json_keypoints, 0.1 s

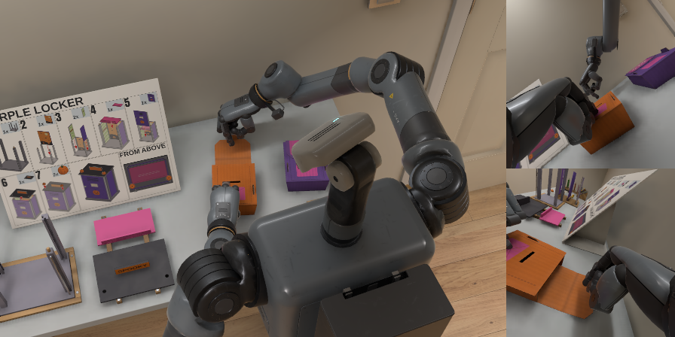R 609 8 48, -17 17 -97, 37 92 9, 0, tips 23 44 81, 23 47 123, 6 44 75, -13 40 67. L 441 68 54, 60 -22 -77, -72 27 -64, 0, tips 23 -44 81, 24 -53 126, 6 -44 75, -13 -41 67. Camera -444 333 1526, 53 -19 -83, -35 -94 0
{"right": {"points": [629.5, -12.2, 164.2, 605.1, -1.5, 46.8, 612.6, 17.0, 48.6], "thumb": [23.3, 44.4, 80.6], "index": [23.5, 46.8, 123.4], "middle": [5.6, 43.8, 75.4], "ring": [-13.1, 40.2, 66.5]}, "left": {"points": [369.5, 94.6, 146.5, 433.8, 70.5, 47.6, 448.3, 65.1, 60.4], "thumb": [23.3, -44.3, 80.6], "index": [24.0, -53.2, 125.7], "middle": [5.6, -43.8, 74.8], "ring": [-13.1, -40.6, 66.7]}}

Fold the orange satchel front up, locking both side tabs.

{"right": {"points": [638.5, -15.3, 166.7, 618.0, -6.2, 48.4, 625.6, 12.2, 50.2], "thumb": [23.2, 44.6, 80.6], "index": [23.2, 47.2, 124.2], "middle": [5.6, 43.7, 75.3], "ring": [-13.0, 40.2, 66.4]}, "left": {"points": [354.2, 96.8, 142.5, 417.9, 73.1, 43.1, 432.5, 67.7, 55.7], "thumb": [23.4, -44.6, 80.6], "index": [23.8, -45.5, 123.4], "middle": [5.6, -43.8, 75.1], "ring": [-13.4, -40.6, 66.6]}}
